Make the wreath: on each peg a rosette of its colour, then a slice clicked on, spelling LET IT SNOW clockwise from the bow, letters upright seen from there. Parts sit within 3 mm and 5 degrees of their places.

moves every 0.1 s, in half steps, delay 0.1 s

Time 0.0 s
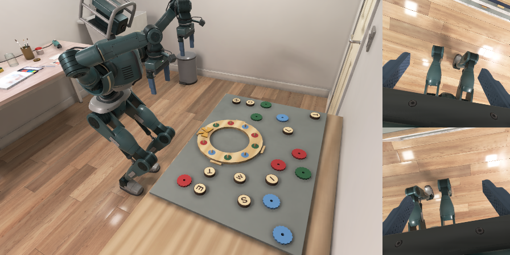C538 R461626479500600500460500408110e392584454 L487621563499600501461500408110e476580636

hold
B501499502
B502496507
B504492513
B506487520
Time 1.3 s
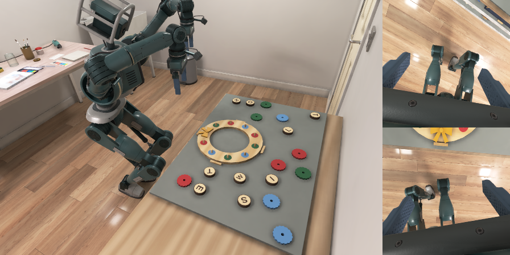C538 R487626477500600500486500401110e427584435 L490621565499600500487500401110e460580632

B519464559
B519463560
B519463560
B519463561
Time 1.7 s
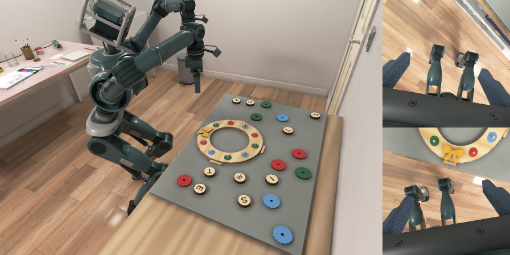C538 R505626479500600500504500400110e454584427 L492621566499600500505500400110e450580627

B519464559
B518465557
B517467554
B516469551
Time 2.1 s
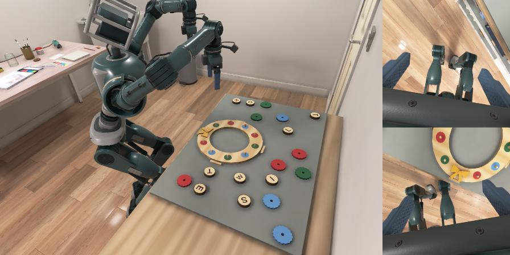C538 R522626485500600500522500402110e480584424 L493621568499600500523500403110e442580621

B514471547
B513474542
B511477537
B509481532
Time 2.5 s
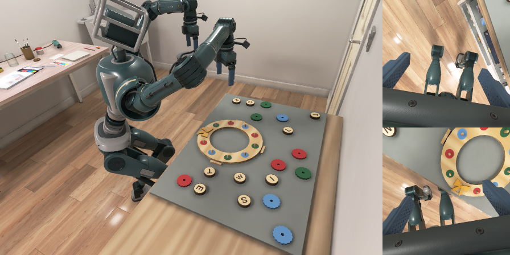C538 R533626490500600500534500406110e500584425 L494621569499600500535500406110e436580615

B508484526
B506488519
B504492513
hold
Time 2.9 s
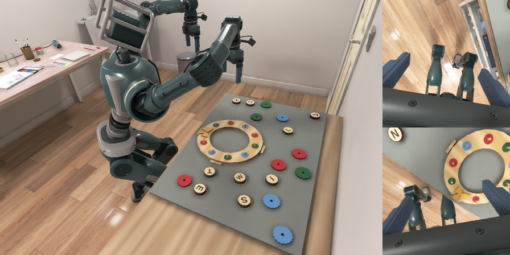C538 R538626494500600500540500408110e509584426 L495621570499600500541500409110e434580612

hold
hold
hold
hold
R512520502500508500488
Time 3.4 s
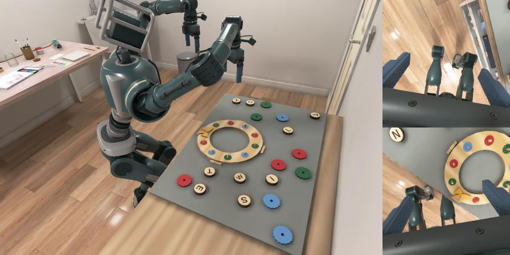C538 R538626494500600500540500408110e509584426 L494621570499600500541500409110e434580612

R528544504500518500477
R553580510500532500500
R573608514500544500476e533532527
R583628514500552500500e537538536
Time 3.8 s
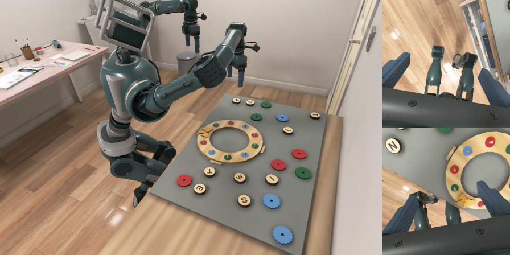C538 R546639495500600500523500403085e514589429 L494621570499600500541500409110e434580612

R587634514500554500488e540544544
R587638514500552500500e546564547
R581634515502550500500e544578545
R561596511502538498500
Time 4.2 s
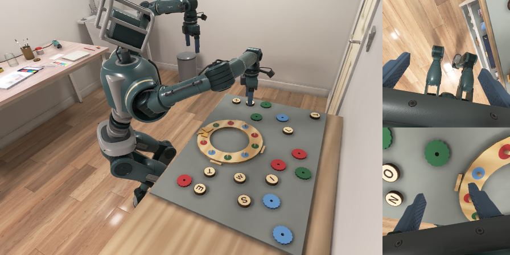C538 R565668498499600499485499401069e524602439 L494621570499600500541500409110e434580612

R539550508500524498500
R518516504500512498500
hold
R502500500
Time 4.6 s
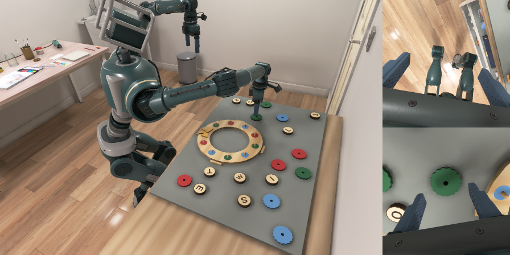C538 R572678499500600500469500405069e526606443 L494621570499600500541500409110e434580612

hold
R500502500
R500514498
R502528498
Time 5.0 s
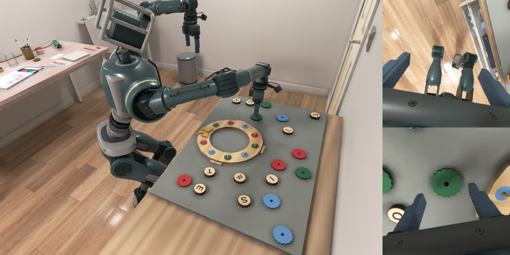C538 R572679499500600500469500405069e526607443 L494621570499600500541500409110e434580612

R502536498
R502538500
R500530500
R500518500
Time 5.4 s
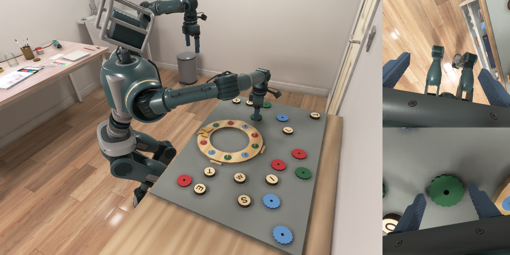C538 R572687499500600500469500405069e527611443 L494621570499600500541500409110e434580612

R500508500
hold
hold
R500500500500500500483
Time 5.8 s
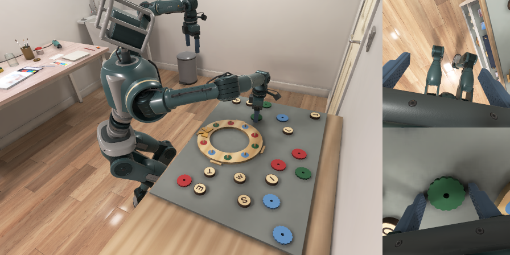C538 R572688499500600500469500405069e527611443 L494621570499600500541500409110e434580612

hold
hold
hold
hold
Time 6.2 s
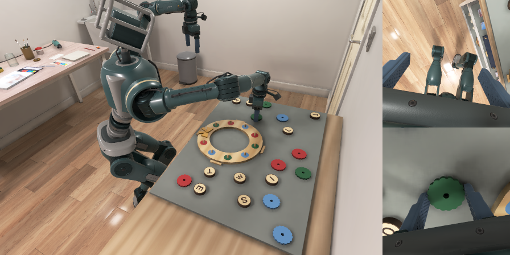C538 R572688499500600500469500405056e527611443 L494621570499600500541500409110e434580612

hold
R500478500
R499456496500502500500
R495444481500510500500
R490444458500520500500
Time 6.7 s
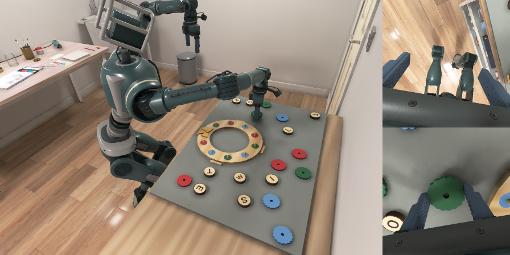C538 R572680497500600500466500406056e526608441 L494621570499600500541500409110e434580612

R483456421500538500500e475484420
R477470388500556502500e464496394
R474486369500564502500e456518381
R473496365498566500500e448530384
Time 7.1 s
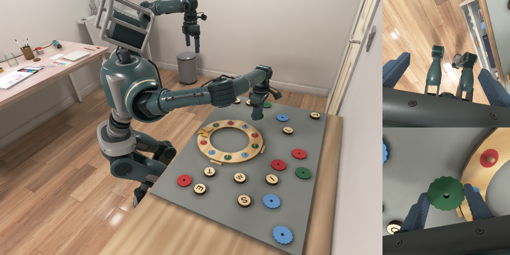C538 R567673475500600501434500425056e518607420 L494621570499600500541500409110e434580612

R472500367498566500500e440536393
R473500377500562502500e440542409
R481500408500546502500e451536434
R488502442498530500500
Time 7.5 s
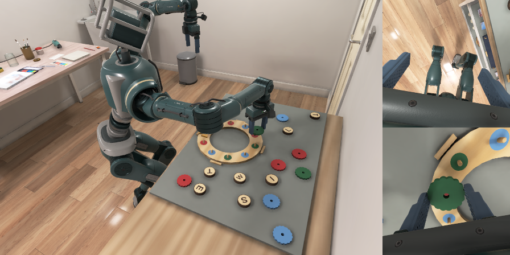C538 R561673450500600501408500460056e506615400 L494621570499600500541500409110e434580612

R496500473498514500500
hold
hold
hold
